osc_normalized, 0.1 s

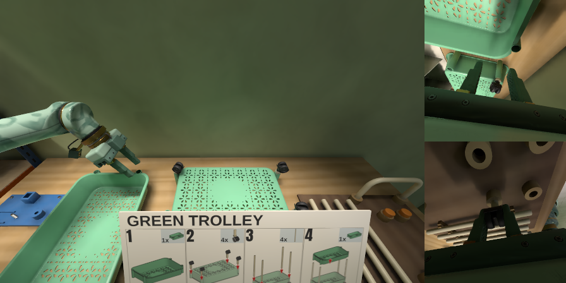R 278 -534 867, 1 41 -91, -100 1 0, 26. L 542 261 933, 0 -47 -88, 100 1 -1, 45. Base. Head 0 38. Camera 180 0 1320, 79 0 -61, 0 -100 0

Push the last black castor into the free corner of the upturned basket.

[0.001, 0.012, 0.105, 0.000, 0.000, 0.000, 0.99, 0.000, 0.000, 0.000, 0.000, 0.000, 0.000, 0.18, 0.000, 0.000, 0.000, 0.000, 0.000]
